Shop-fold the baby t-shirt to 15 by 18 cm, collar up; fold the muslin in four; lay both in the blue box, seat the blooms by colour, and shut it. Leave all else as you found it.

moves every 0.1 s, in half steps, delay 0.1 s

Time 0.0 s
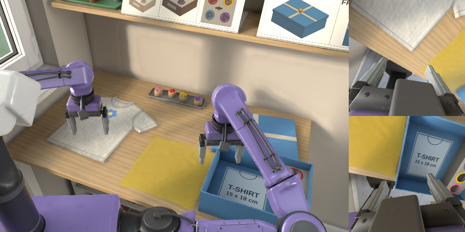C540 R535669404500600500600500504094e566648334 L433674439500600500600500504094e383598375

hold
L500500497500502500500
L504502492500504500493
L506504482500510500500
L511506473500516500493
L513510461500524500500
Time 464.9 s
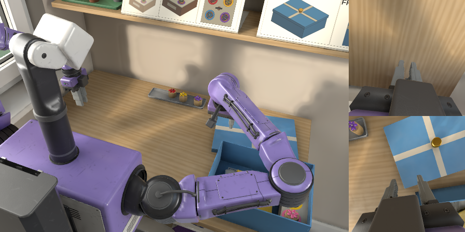C540 R544681462514593534593500464048e567641366 L413684491508600497464501407016e363590433

R436522624e460486628
R437522623e453492623
R441522620
R445522617
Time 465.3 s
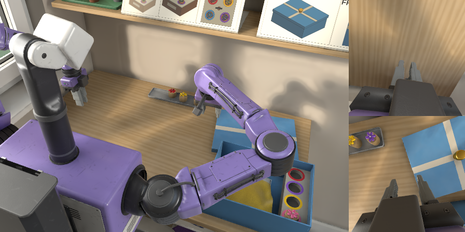C540 R534685482514593534593500464048e560637389 L413684491508600497464501407016e363590433

R456522608
R465520600
R477518593e447516574
R487516588e447520568
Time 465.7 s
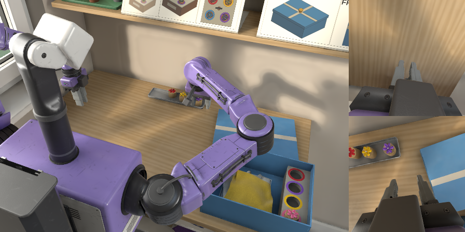C540 R528688497514593534593500464048e553637401 L412684491508600497464501407016e363590433

R496516583e448522563
R502516578e447522558
R504514572
R504510559
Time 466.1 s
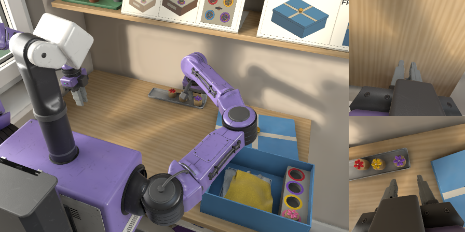C540 R526691511513593534593500464048e543641413 L413684491508600497464501407016e363590433

R504506540
hold
hold
hold
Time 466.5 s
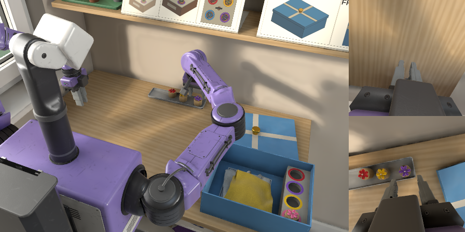C540 R527692517513593535593500464048e539642416 L412684491509600497464501407016e363590433

R501500502
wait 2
R501504504
R500510510
R502520519
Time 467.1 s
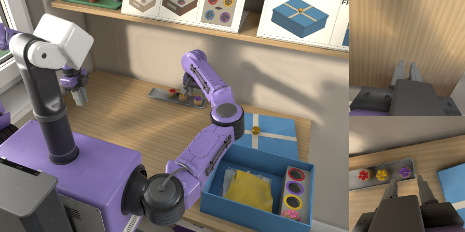C540 R527692518514593535593500464048e539642417 L413684491509600497464501407016e363590433

R502528524
R503532526
R503534523
R505536519
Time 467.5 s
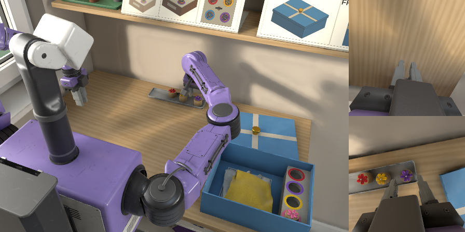C540 R527696521514593535593500464048e536645420 L412684491509600497464501407016e363590433

R505536516
R504534512
R503528510
hold
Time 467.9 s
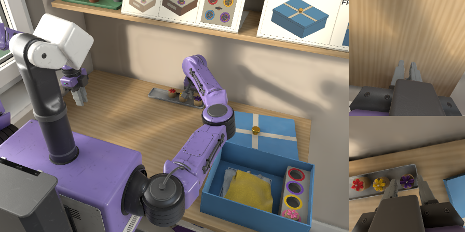C540 R528702523513593535593500464048e533647421 L413684491509600497464501407016e363590433

R503508503
hold
hold
hold
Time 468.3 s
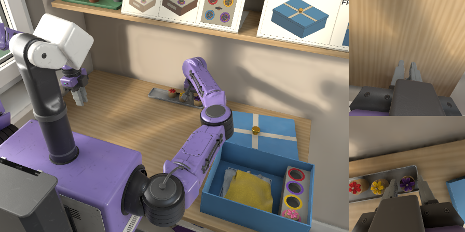C540 R528703524514593535593500464048e533648422 L412684491509600497464501407016e363590433

R500500500500500500494
hold
R500500500500500500494
hold
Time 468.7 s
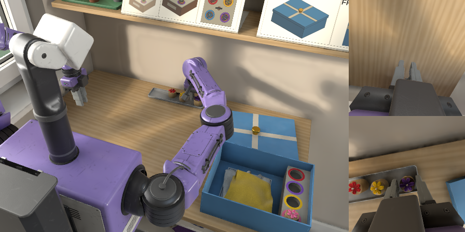C540 R528703524514593535593500464036e533648422 L413684491509600497464501407016e363590433

R500500500500500500494
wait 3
R500500500500500500494
hold
hold
R499492498
R498482494e508494494
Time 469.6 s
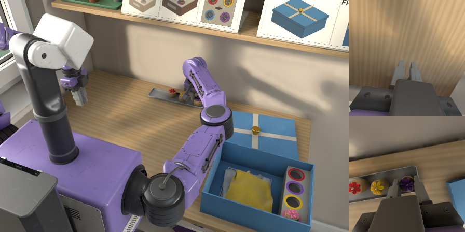C540 R528703524514593535593500464034e533648422 L413684491509600497464501407016e363590433

R498466491e511488491
R497456487e516486487
R498452481
R498456476
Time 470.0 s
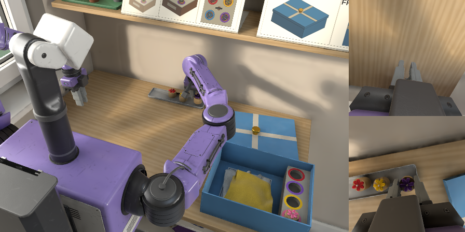C540 R528698522513593535593500464034e535646420 L413684491509600497464501407016e363590433

R504462461
R510468446
R515470426
R519474410
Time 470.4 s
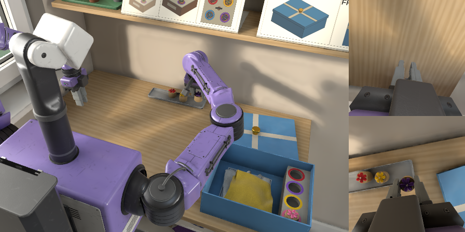C540 R529692516514593535593500464034e542642415 L412684491509600497464501407016e363590433

R522476397e578480416
R525478387e578486409
R526478383
R529476384
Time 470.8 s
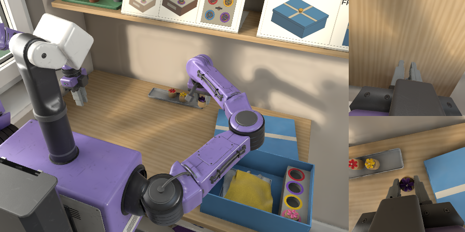C540 R532689502514592536593500464034e550640405 L412684491509600497464501407016e363590433

R533474385
R539472389
R547470390e548504394
R554468389
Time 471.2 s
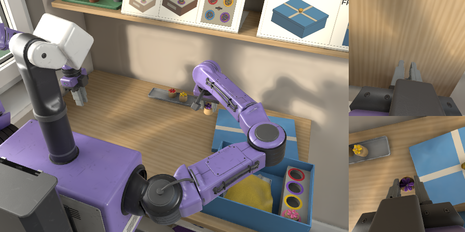C540 R536685486514592536593500464034e560638390 L412684491509600497464501407016e363590433

R563468387
R570468386
R575468386
R579470385
